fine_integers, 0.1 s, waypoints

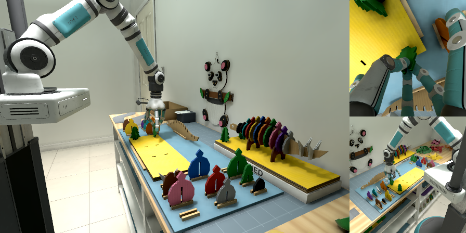R 452 336 95, -5 1 -100, 93 37 -4, 2, tips 0 -8 145, 89 -29 145, 5 8 147, -6 7 146, -89 -29 145. Base. Camera 435 -670 371, 12 97 -22, 99 -13 -1
45247,33642,9491,-17410,-25573,302,174,0,-771,14522,8921,-2900,14539,524,786,14669,-619,715,14617,-8921,-2913,14459,0,0,0

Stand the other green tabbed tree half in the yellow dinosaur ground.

44775,33456,9506,-17855,-26043,-1351,773,0,1252,13088,8982,-2904,14458,-674,-937,13329,676,-917,13265,-9038,-2933,14465,-17,0,0
